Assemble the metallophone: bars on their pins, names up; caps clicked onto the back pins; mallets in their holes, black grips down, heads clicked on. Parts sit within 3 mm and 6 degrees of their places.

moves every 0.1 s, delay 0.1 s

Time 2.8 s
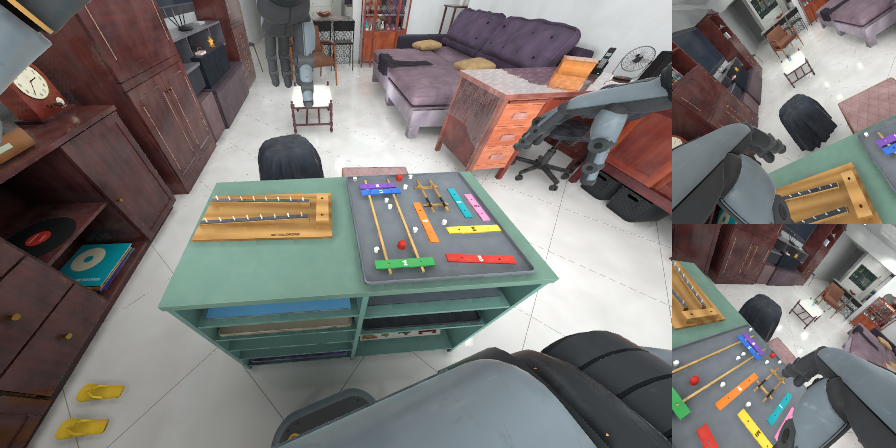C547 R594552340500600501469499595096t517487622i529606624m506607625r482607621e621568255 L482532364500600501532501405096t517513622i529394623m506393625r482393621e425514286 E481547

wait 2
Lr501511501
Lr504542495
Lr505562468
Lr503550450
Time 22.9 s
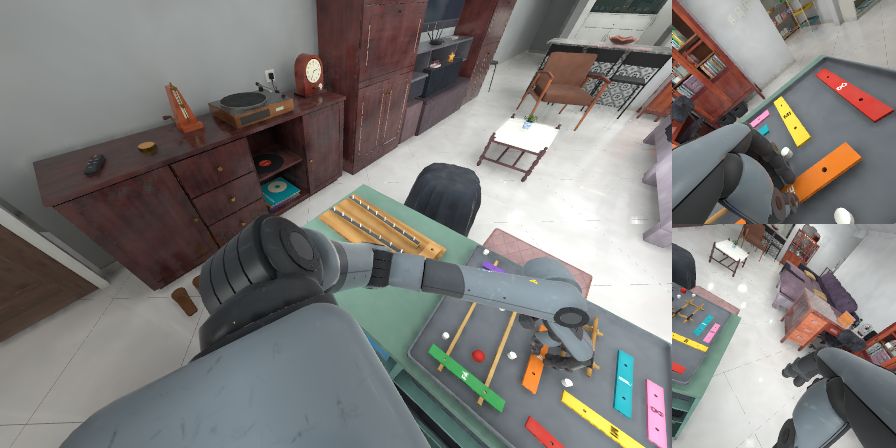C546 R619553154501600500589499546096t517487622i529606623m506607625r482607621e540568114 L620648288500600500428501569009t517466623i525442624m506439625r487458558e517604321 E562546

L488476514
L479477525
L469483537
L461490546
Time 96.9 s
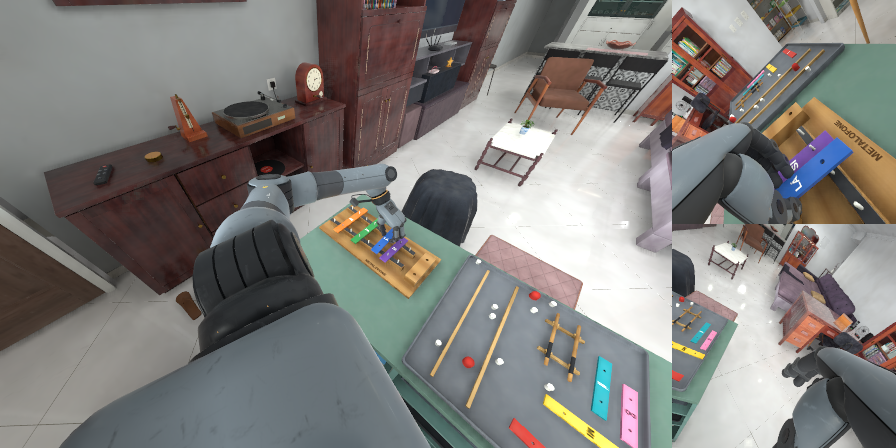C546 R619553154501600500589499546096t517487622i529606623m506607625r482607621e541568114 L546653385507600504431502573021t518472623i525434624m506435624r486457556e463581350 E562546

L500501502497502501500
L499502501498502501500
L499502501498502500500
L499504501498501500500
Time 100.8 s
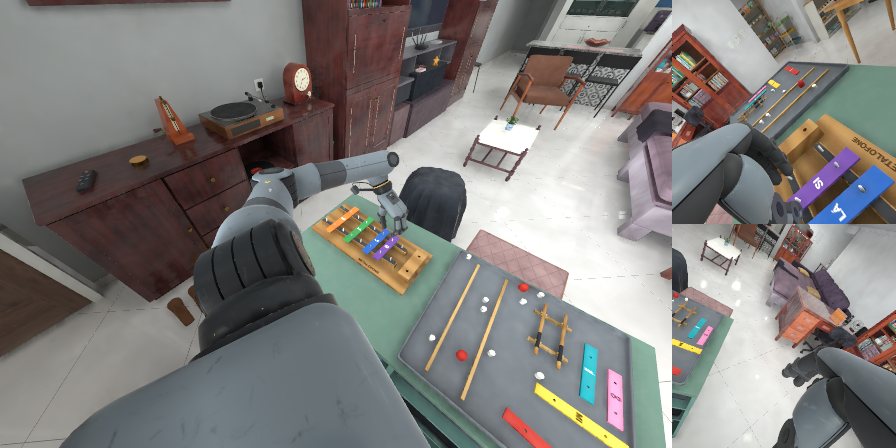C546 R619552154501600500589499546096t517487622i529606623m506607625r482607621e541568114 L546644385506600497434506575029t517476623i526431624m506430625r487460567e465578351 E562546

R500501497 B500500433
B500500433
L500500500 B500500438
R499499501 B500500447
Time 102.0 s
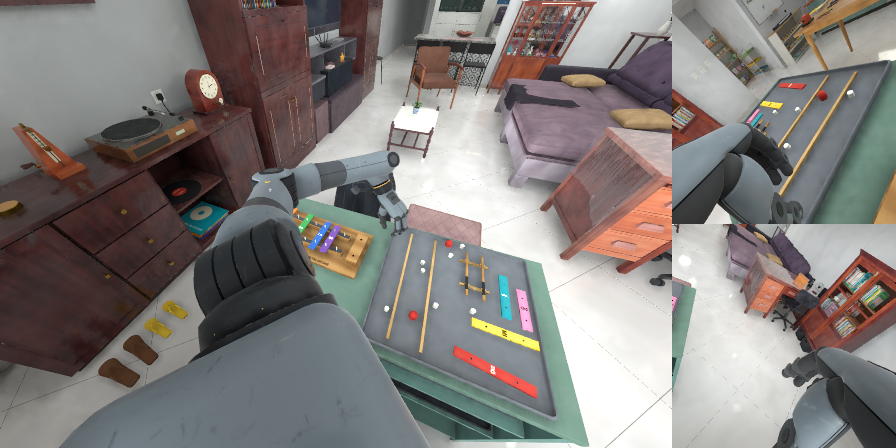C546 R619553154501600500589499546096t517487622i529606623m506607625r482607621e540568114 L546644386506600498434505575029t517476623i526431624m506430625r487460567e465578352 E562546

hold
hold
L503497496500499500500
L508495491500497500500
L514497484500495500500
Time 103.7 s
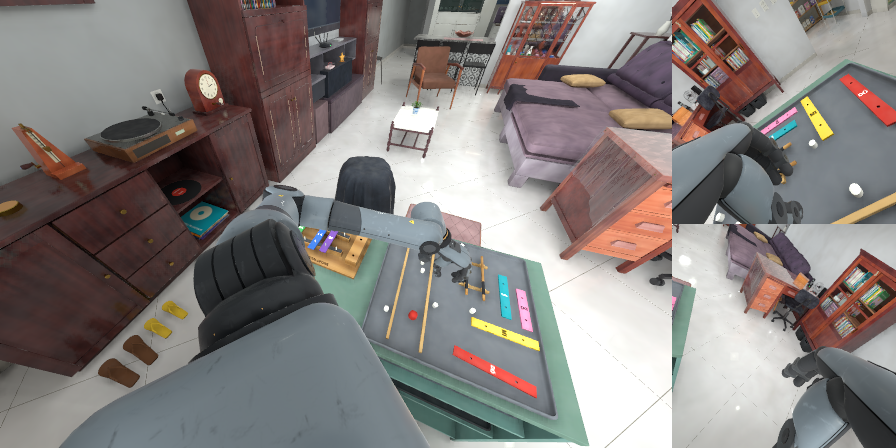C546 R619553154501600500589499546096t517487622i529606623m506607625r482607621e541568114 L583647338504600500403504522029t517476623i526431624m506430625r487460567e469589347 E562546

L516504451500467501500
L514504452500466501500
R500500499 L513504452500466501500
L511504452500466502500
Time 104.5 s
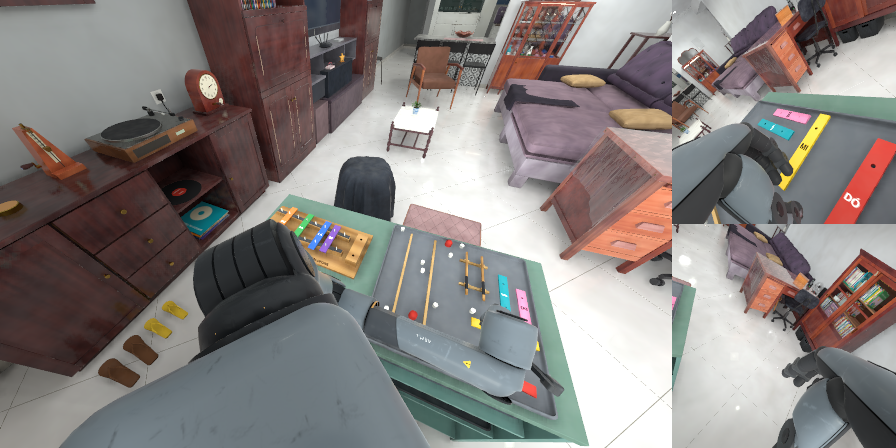C546 R619553154501600500589499546096t517487622i529606623m506607625r482607621e541568114 L594650295502600500428501430029t517476623i526431624m506430625r487460567e492621308 E562546

L505514477500483501500e522498481
L503515487500490501500e511500487
L500513496
R500499501 L499507500499499500500
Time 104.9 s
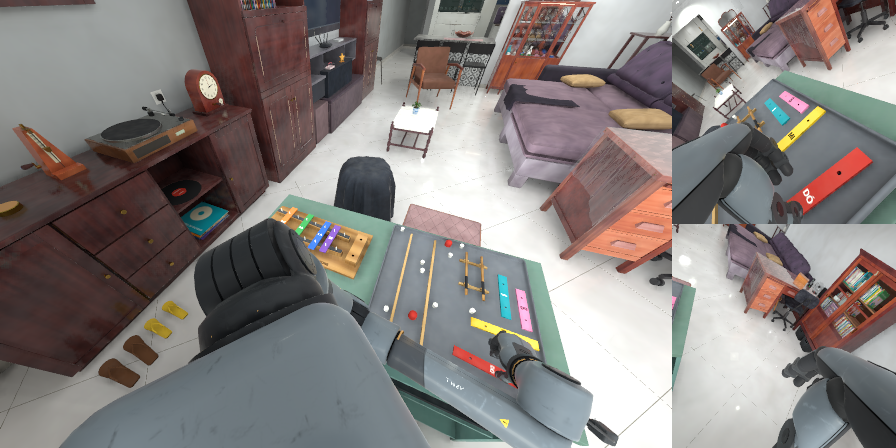C546 R619553154501600500589499546096t517487622i529606623m506607625r482607621e540568114 L597655284500600501450500413029t517476623i526431624m506430625r487460567e502621300 E562546

hold
hold
R499500499 L500500500
L500501500
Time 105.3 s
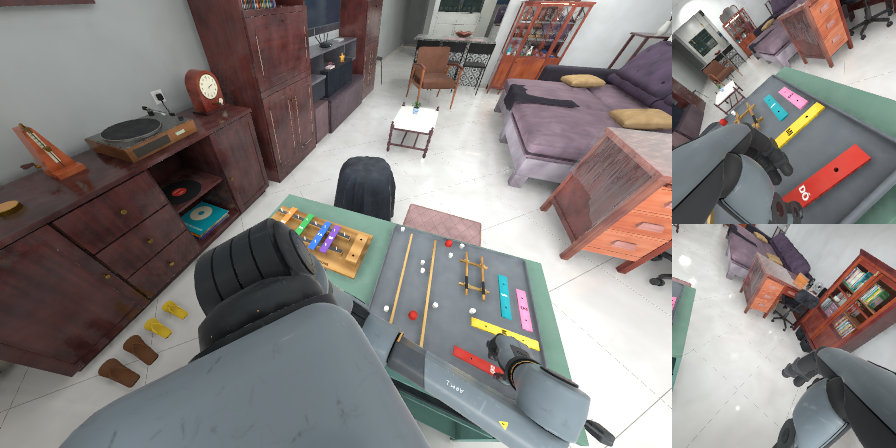C546 R619553154501600500589499546096t517487622i529606623m506607625r482607621e541568114 L597657284500600500451500413029t517476623i526431624m506430625r487460567e502621299 E562546

L502505500
L504510500
L505514500500501500500
L505515500
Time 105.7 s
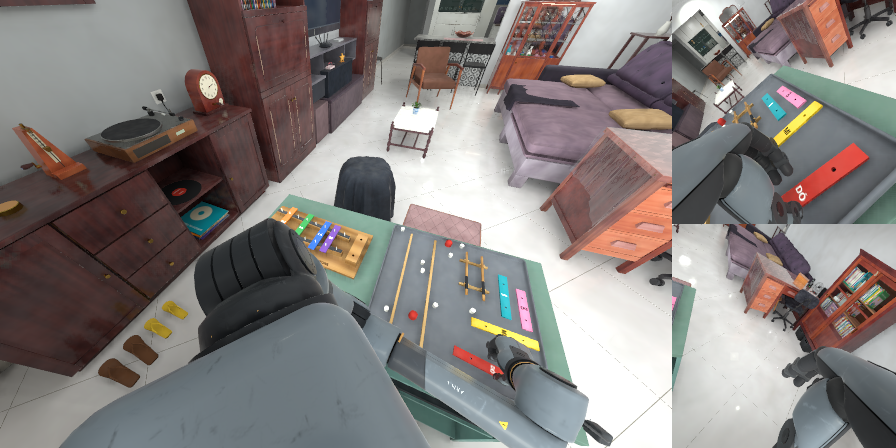C546 R619553154501600500589499546096t517487622i529606623m506607625r482607621e541568114 L598660284500600500451500413029t517476623i526431624m506430625r487460567e503621299 E562546

L502513501
L500509501
L500506500
L500504500
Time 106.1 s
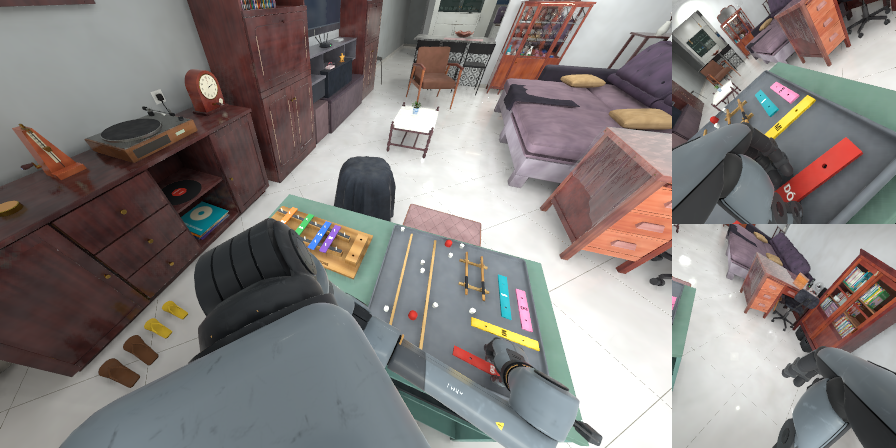C546 R619553154501600500589499546096t517487622i529606623m506607625r482607621e540568114 L599665284500600500450500413029t517476623i526431624m506430625r487460567e503621298 E562546

hold
hold
L500502500t500498500i500501500m500503500
L500501500t500496500i500503500m500505500
hold
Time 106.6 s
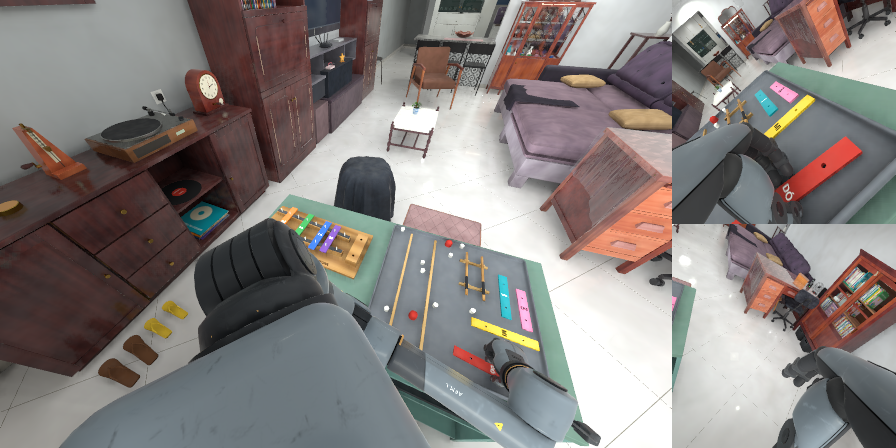C546 R619553154501600500589499546096t517487622i529606623m506607625r482607621e541568114 L599665284500600500450500413028t517475623i526431624m506431625r487460567e503621298 E562546

Lt500496500i500503500m500505500
Lt500496500i500503500m500505500
Li500503500m500505500
L499501500t500502500i500504500m500501499
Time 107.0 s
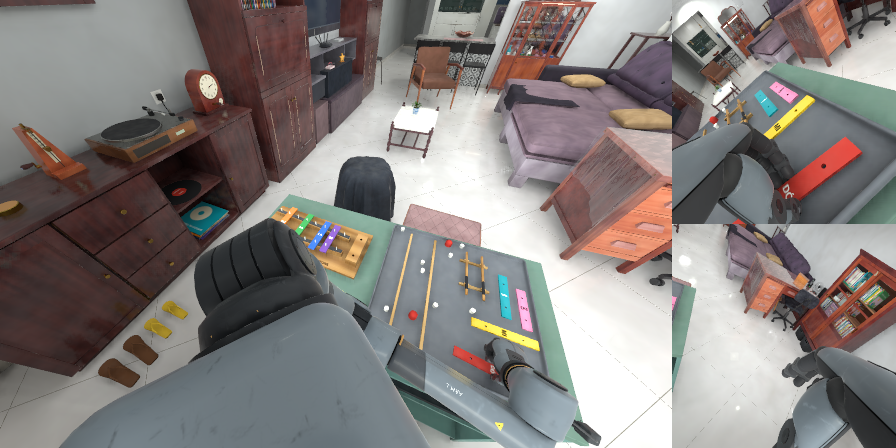C546 R619553154501600500589499546096t517487622i529606623m506607625r482607621e541568114 L599665284500600500450500413020t517471624i525435624m506435625r487460567e503621298 E562546

Lt500498499i500499500m500502499
L499500500t501493498i500501499m500504498r500500498
Lr500500497
L500499500t500494499r500500497
R500500501 Li500501500r500500497
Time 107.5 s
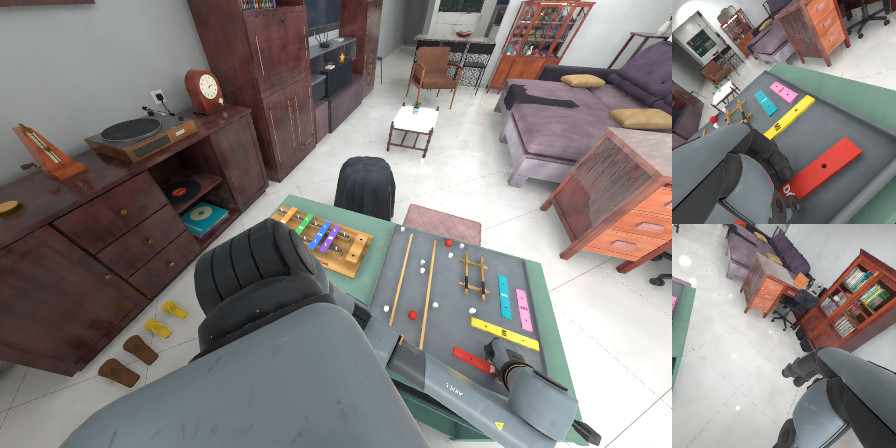C546 R619553154501600500589499546096t517487622i529606623m506607625r482607621e541568114 L599665284500600500450500413014t517467622i525436624m506437624r487460564e503621298 E562546

L500500500r500499498
Lt500498499i500501500r500499498
L499499500t500497499m500503499r500499498
Lt500496499i500502500r500499498
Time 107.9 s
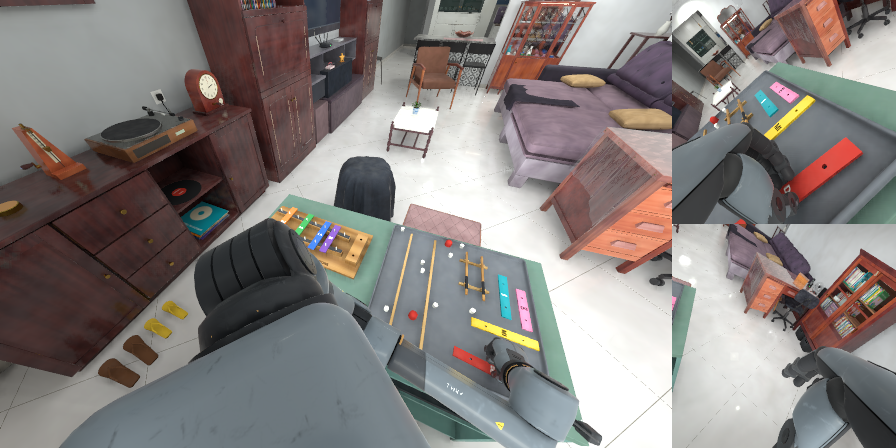C546 R619553154501600500589499546096t517487622i529606623m506607625r482607621e541568114 L599665284500600500450500413012t517466622i525437624m506438624r487459562e503621298 E562546

L500499500t501495499m500504499r500499498
L501498500t501494498i500502499r500499498
L501495500t501493498i500502499m500505498r500500498
L500492500r500500498
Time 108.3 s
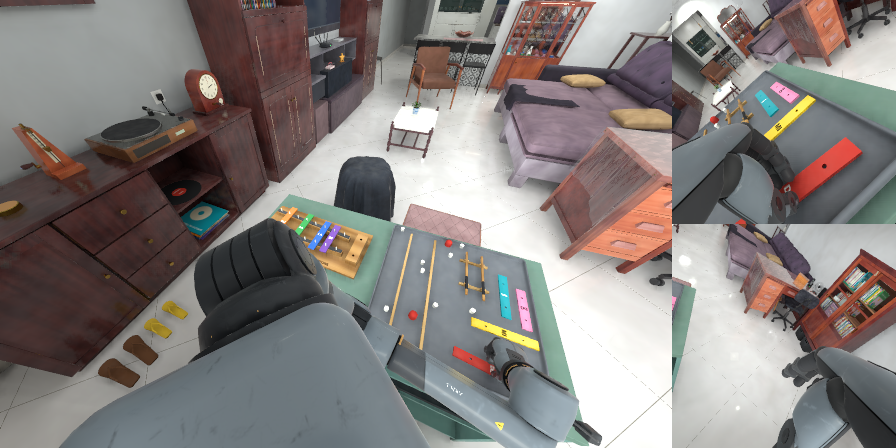C546 R619553154501600500589499546096t517487622i529606623m506607625r482607621e541568114 L599664284500600500450500413011t517465622i525439623m506437624r487458559e503621298 E562546

L500490500
L500489500r500499499
L500489500
L500491500
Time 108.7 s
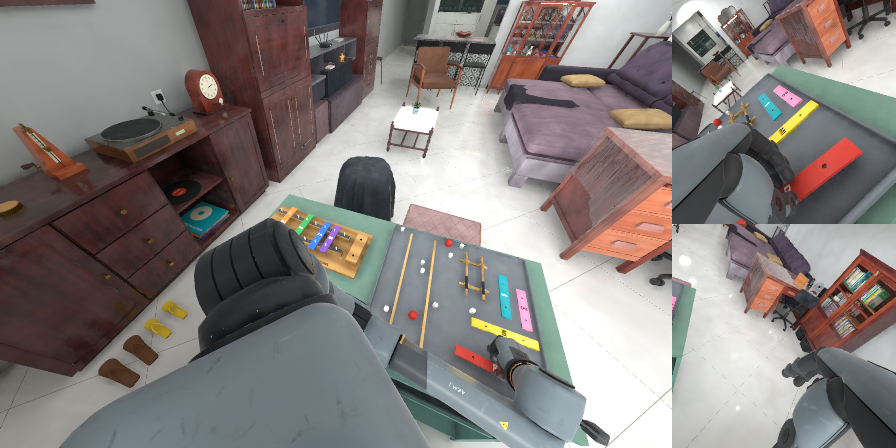C546 R619553154501600500589499546096t517487622i529606623m506607625r482607621e541568114 L599660284500600500450500413011t517465622i525439623m506437624r486457557e503621298 E562546

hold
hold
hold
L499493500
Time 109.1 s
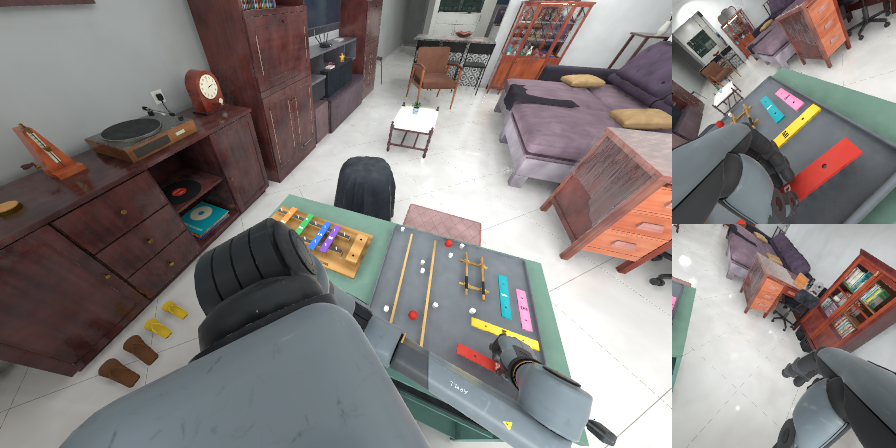C546 R619553154501600500589499546096t517487622i529606623m506607625r482607621e540568114 L599658284500600500450500413011t517465622i525439623m506437624r486457557e503621298 E562546

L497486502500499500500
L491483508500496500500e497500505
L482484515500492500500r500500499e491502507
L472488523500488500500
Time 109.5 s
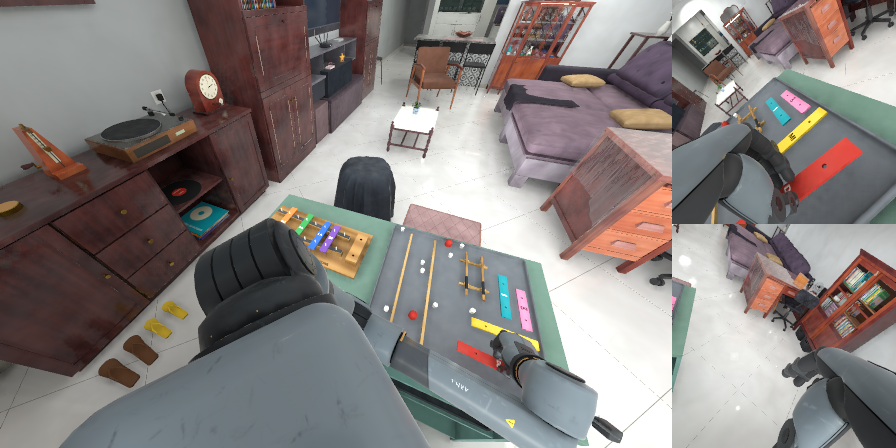C546 R619553154501600500589499546096t517487622i529606623m506607625r482607621e540568114 L597653286500600500452500412010t517465622i525439623m506437624r486457557e503621299 E562546

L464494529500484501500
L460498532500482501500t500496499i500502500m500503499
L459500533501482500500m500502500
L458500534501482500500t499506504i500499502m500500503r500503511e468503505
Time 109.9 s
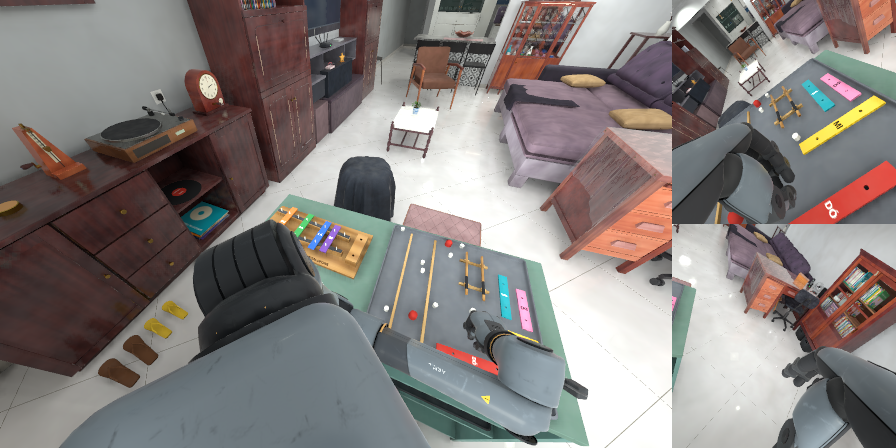C546 R619553154501600500589499546096t517487622i529606623m506607625r482607621e541568114 L583650297500600499473499404001t518459620i525441623m506442622r486457556e492623301 E562546

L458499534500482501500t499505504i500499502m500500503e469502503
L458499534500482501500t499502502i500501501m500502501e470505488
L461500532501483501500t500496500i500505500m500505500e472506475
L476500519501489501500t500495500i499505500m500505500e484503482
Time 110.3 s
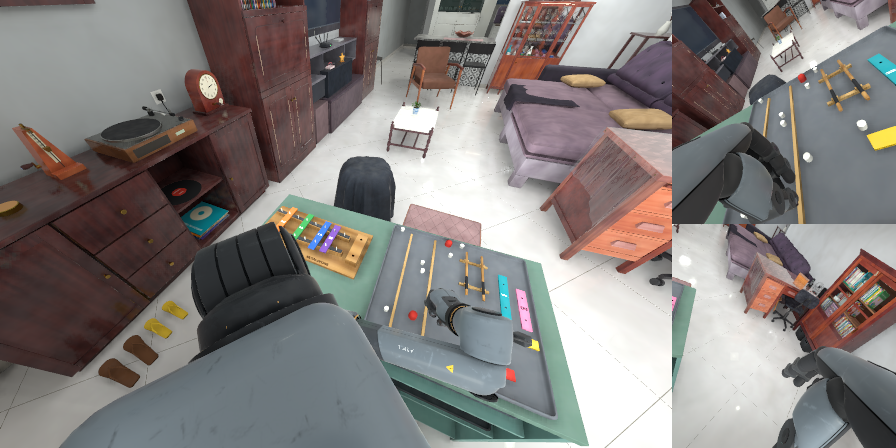C546 R619553154501600500589499546096t517487622i529606623m506607625r482607621e541568114 L562649314501600499503499400003t517462624i525441625m506444625r487460567e475626297 E562546

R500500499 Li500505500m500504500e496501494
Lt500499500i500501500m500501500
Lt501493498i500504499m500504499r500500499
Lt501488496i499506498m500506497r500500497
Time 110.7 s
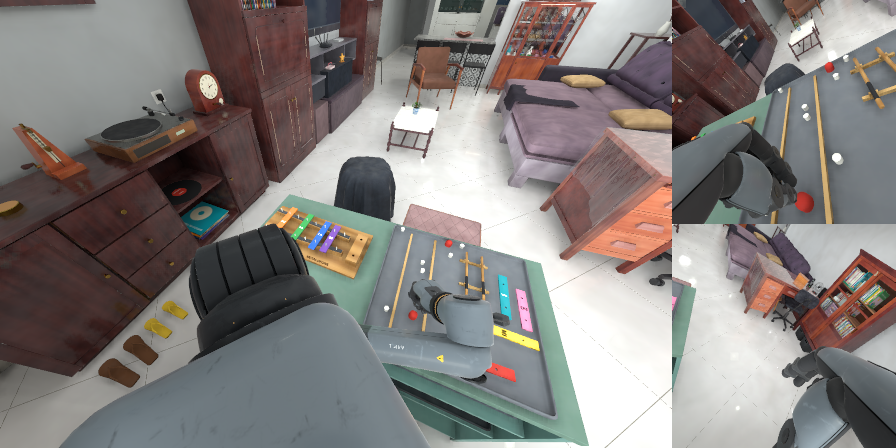C546 R619553154501600500589499546096t517487622i529606623m506607625r482607621e540568114 L558649317500600500509500400000t517459624i524445625m506448625r487460567e474626296 E562546

hold
L502500496500501500500t500498499i500502499m500501499r500500497
L506501492500503500500r500500497
L512502486500506500500t500497499r500499498
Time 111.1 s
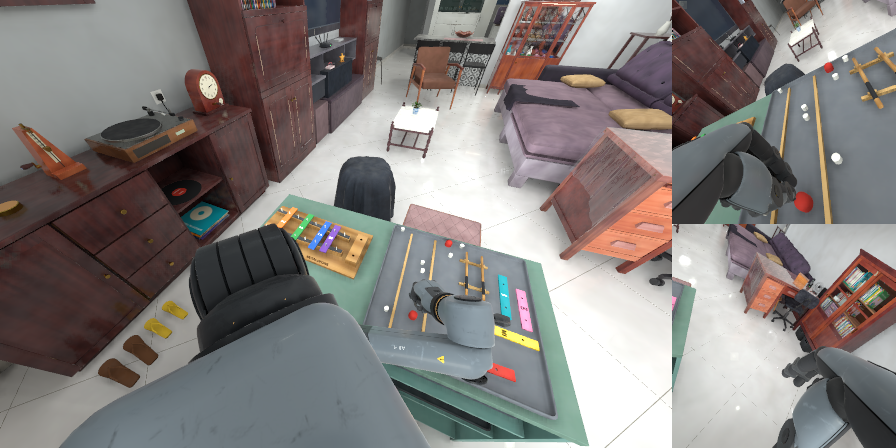C546 R619553154501600500589499546096t517487622i529606623m506607625r482607621e541568114 L559649317500600500509500400000t517457623i524446625m506450624r487460564e475626296 E562546

L516503480500508500500i500503499
L520503474500510500500r500499499
L525504468500512500500
L528504464499514499500e519499497
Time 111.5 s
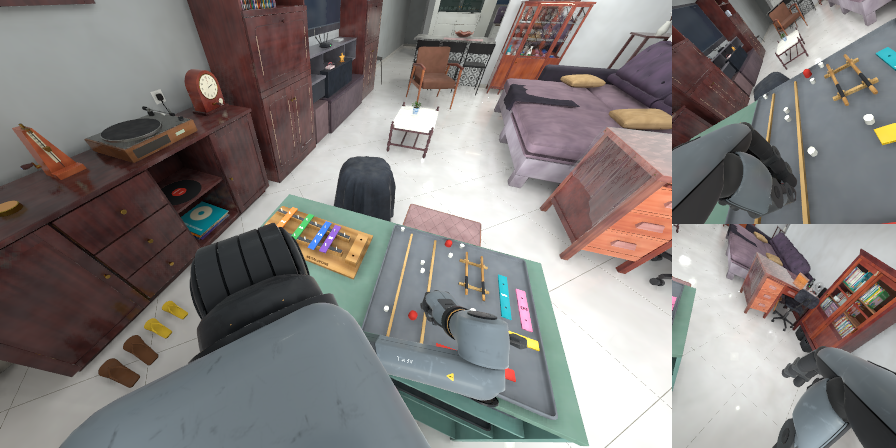C546 R619553154501600500589499546096t517487622i529606623m506607625r482607621e540568114 L565651308500600500497500400000t517458623i524446625m506449624r487459562e479626294 E562546

L529505463499514499500e520499498
L528505464500514500500
L526504467500513500500
L521505473499511499500
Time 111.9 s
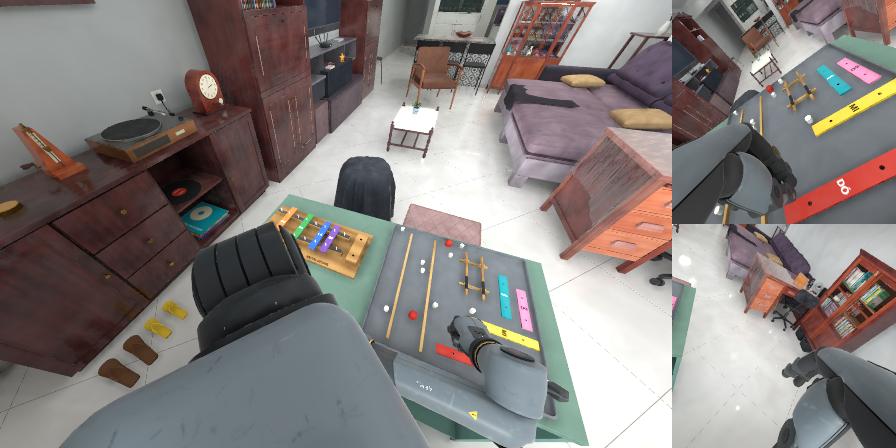C546 R619553154501600500589499546096t517487622i529606623m506607625r482607621e540568114 L578653292500600500477500403000t517458623i524446625m506449624r487459561e488626292 E562546

L516508480499508499500
L509510488500505500500
L504510495
L501506499
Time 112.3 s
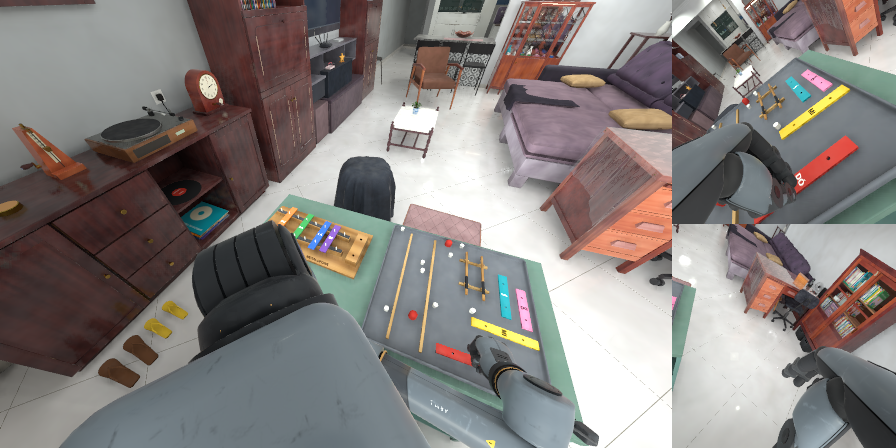C546 R619553154501600500589499546096t517487622i529606623m506607625r482607621e541568114 L585657283500600501464500407000t517458623i524446625m506449624r487459561e493625290 E562546

hold
hold
L501506500
L503513499499499500500
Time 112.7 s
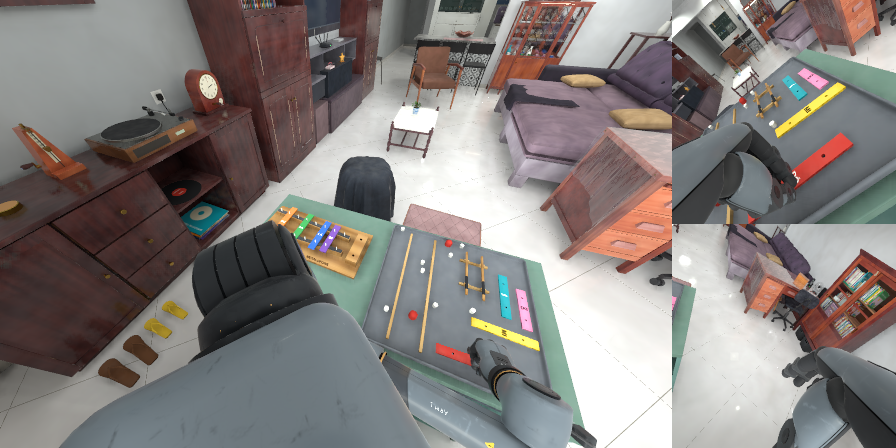C546 R619553154501600500589499546096t517487622i529606623m506607625r482607621e541568114 L585658282500600500464500407000t517458623i524446625m506449624r487459561e493625290 E562546

L503516499
L501515501
L501510504
L502504507
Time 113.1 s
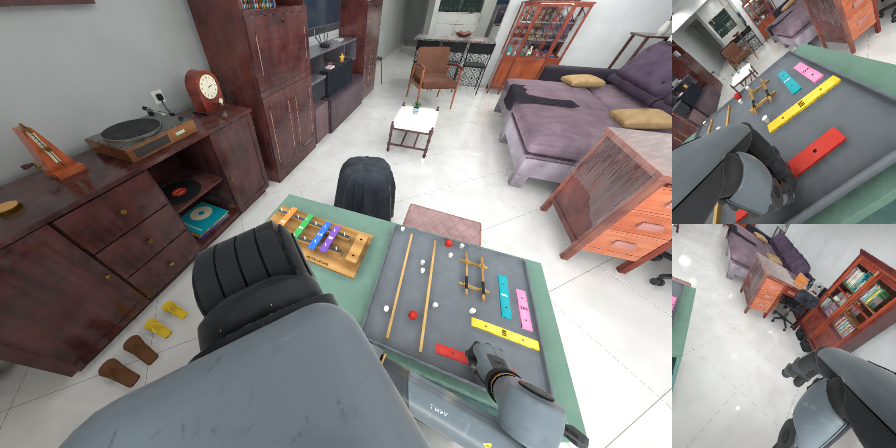C546 R619553154501600500589499546096t517487622i529606623m506607625r482607621e540568114 L586664282500600499465499406000t517458623i524446625m506449624r487459561e493625289 E562546

L504501510e502498507
L504501511e503498508
L503500508
L501499505
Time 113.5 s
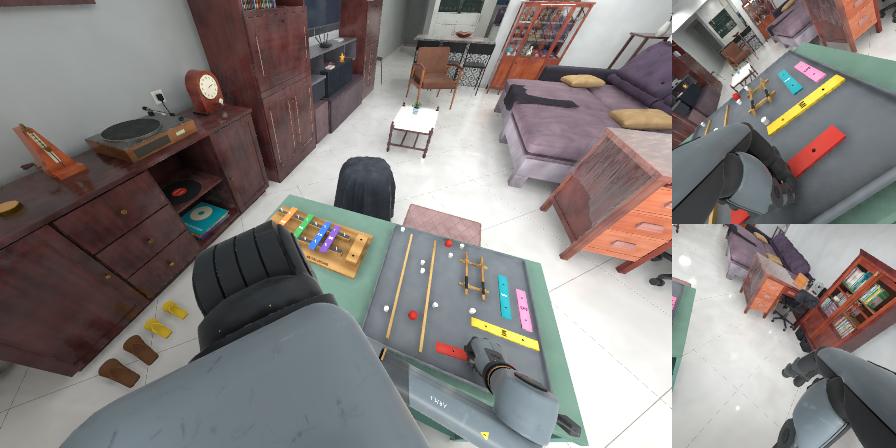C546 R619553154501600500589499546096t517487622i529606623m506607625r482607621e541569114 L588665286500600500465500406000t517458624i524447624m506449624r487459561e494625292 E562546

L500492503500499500500t501496499
L500485503501497500500
L499485506501494500500
L499488509500491500500
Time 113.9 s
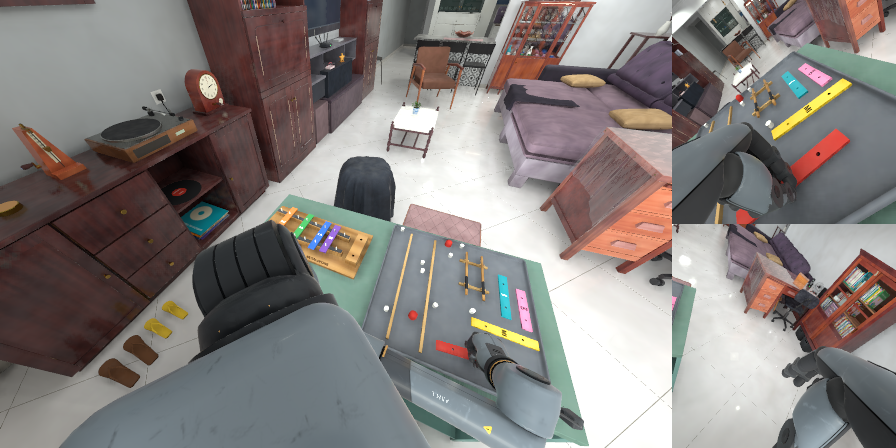C546 R619553154501600500589499546096t517487622i529606623m506607625r482607621e540568114 L588662288500600500467500406000t517458624i524447624m506449624r487459561e494624292 E562546

L499490510500489500500
L499491510500490500500
L499493508500493500500
L499495505500495500500
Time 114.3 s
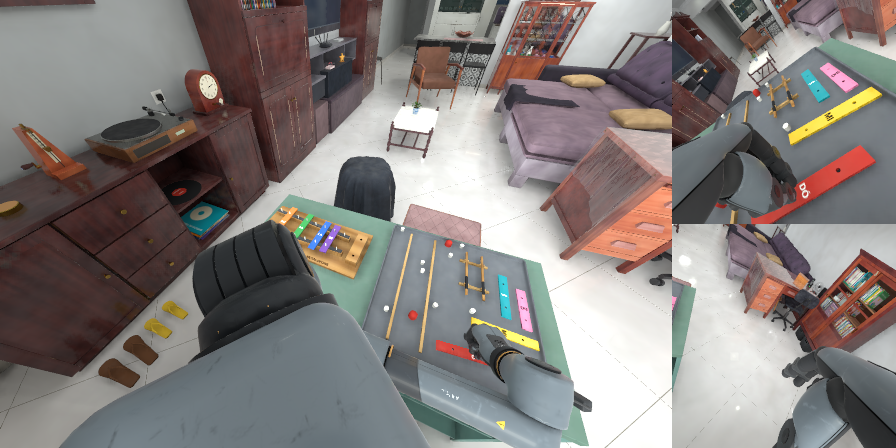C546 R619553154501600500589499546096t517487622i529606623m506607625r482607621e540568114 L587657292500600500482500402000t517458624i524447624m506449624r487459561e497624290 E562546

hold
L500500501i500502500
hold
Lt500497499r500500501
Li500502499
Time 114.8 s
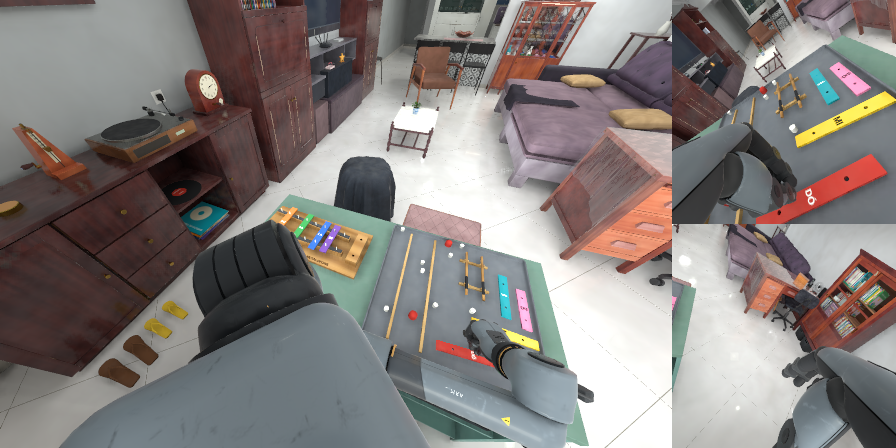C546 R619553154501600500589499546096t517487622i529606623m506607625r482607621e540568114 L587656293500600500485500401000t517458624i524446625m506449624r487459562e497624289 E562546

Lr500501501
Li500502499r500501501
hold
hold
hold
hold
hold
hold
Lr500500499
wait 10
Lt500501500i500496501m500502498
Lt500518503i502479504m500510486r500500501
Lt498533503i503461502m500513468r500500502
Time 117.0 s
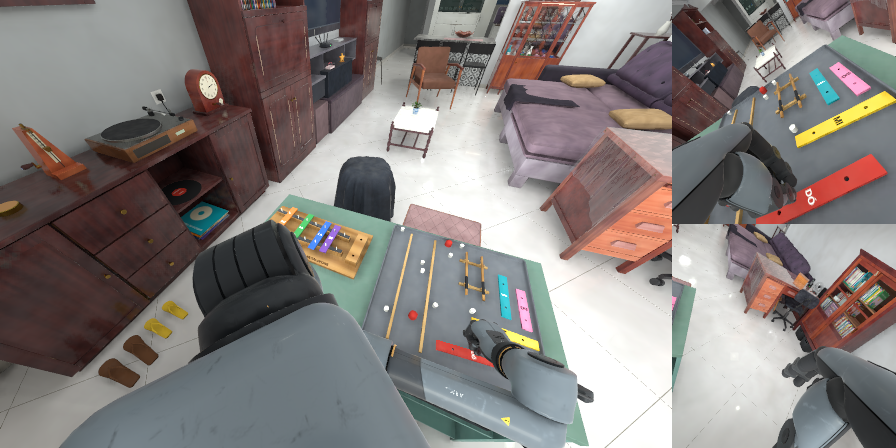C546 R619553154501600500589499546096t517487622i529606623m506607625r482607621e540568114 L587656293500600500485500401000t517462625i525439627m506453620r487460562e497624289 E562546

Lt498538500i504460498m500506461r500500504
Lt501536496m500498471r500500504
Lt502525495i502485496
hold
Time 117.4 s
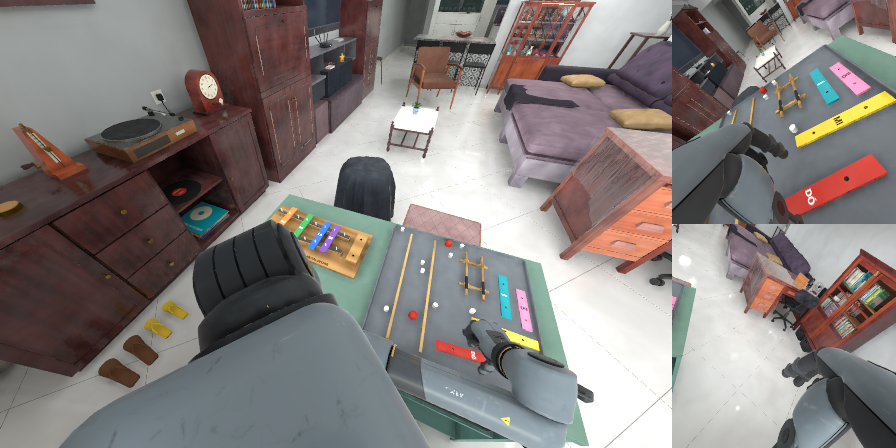C546 R619553154501600500589499546096t517487622i529606623m506607625r482607621e540568114 L587656293500600500485500401062t517507624i529399625m506458579r487460566e497624289 E562546

Lt500506498m500498497
Lm500498497
hold
hold
hold
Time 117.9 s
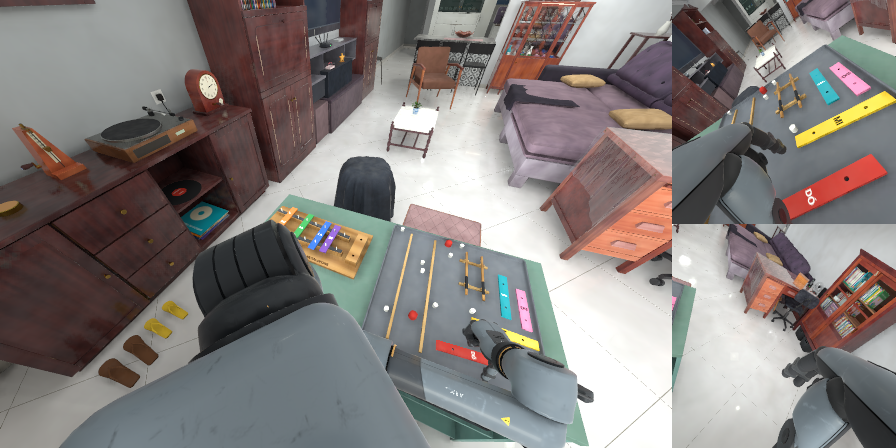C546 R619553154501600500589499546096t517487622i529606623m506607625r482607621e540568114 L587656293500600500485500401070t517513622i529395624m506456575r487460567e497624289 E562546

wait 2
L500501500500499500500t500490502i499508501
L499502500t500485501i499513501
L499502499t500484497i499515498
L500503499500499500500t500487491i499513492
L500503499t500487485i499513485
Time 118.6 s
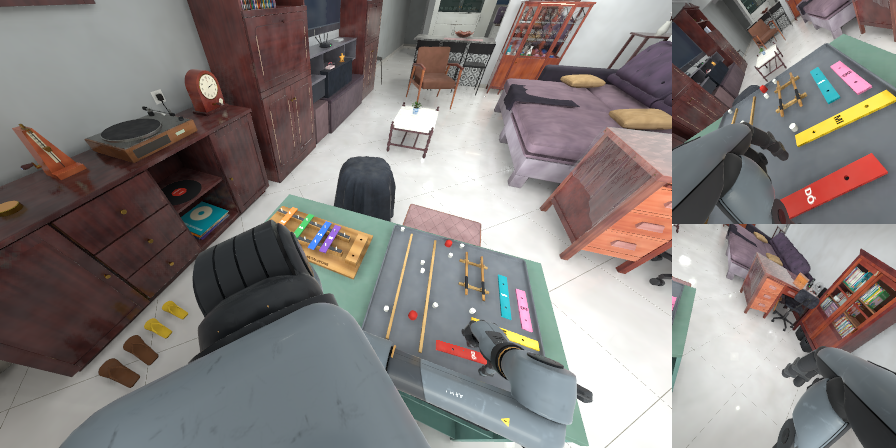C546 R619553154501600500589499546096t517487622i529606623m506607625r482607621e540568114 L587657293500600500486500401049t517498623i528409624m506456575r487460567e497624289 E562546

L500503499500499500500t500489488i499511487
L499503499t500489493i499510493
L499503499500499500500t500499500i500500499m500500499
L500503500t501496499i500504499m500500497r500500498
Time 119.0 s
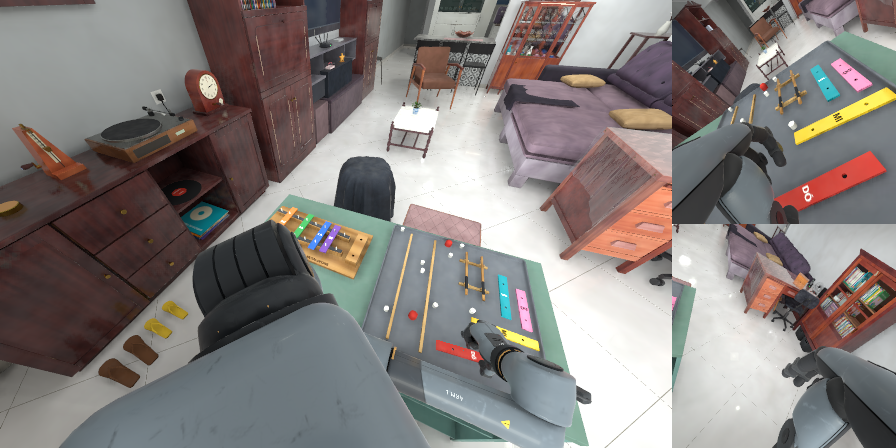C546 R619553154501600500589499546096t517487622i529606623m506607625r482607621e540568114 L587658293500600500488500401024t517481608i526426609m506456575r487460567e497624288 E562546

L500503499500499500500t500497500i500503500m500500499r500500501
L500503499t500498499i500503499r500501500
L500503499500499500500i500501500m500500502r500500501
L500503499i500501500m500500501
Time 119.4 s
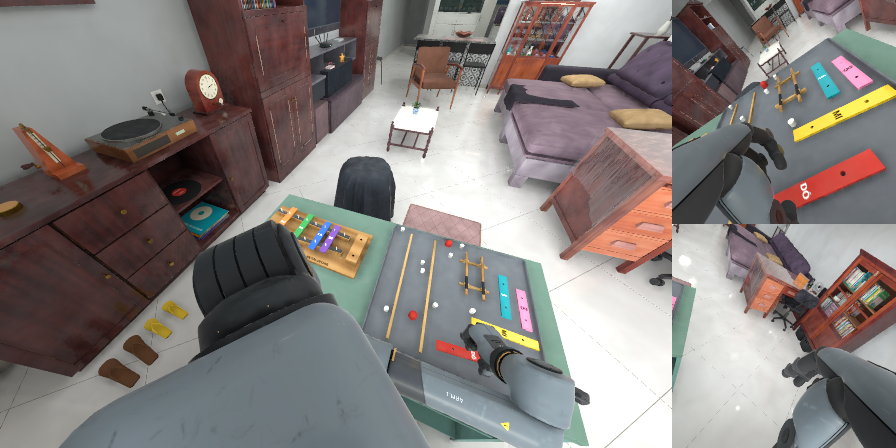C546 R619553154501600500589499546096t517487622i529606623m506607625r482607621e540568114 L587659292500600500489500401020t517479608i526428609m506456574r487460567e497624288 E562546

L499503499500499500500t500498499i500503499m500500499r500500499
Lt500500499i500501500m500500501r500499500
L500502500500499500500t500497500i500502500m500500499r500500499
L500502500t500500501i500499501m500500501r500500501
